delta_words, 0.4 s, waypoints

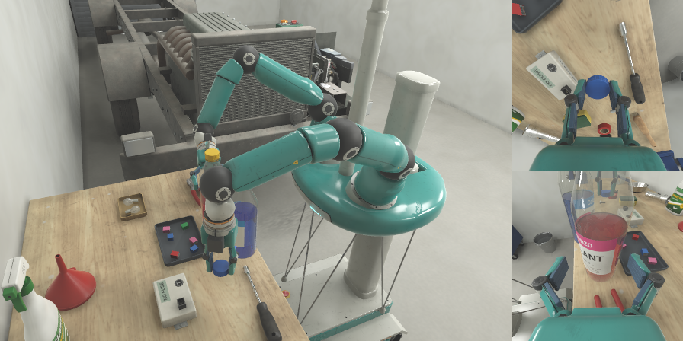R -112 655 892, 24 31 -92, -97 -2 -26, 96. L -64 646 566, 0 100 0, 99 0 -13, 38. Camera 759, 2 56 83, 100 -3 0

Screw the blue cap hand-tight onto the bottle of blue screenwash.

R right 80 up 22 away 32 tipnear 1 cw 7 tipright 2 L right 13 up 82 away 30 ccw 35 close 8
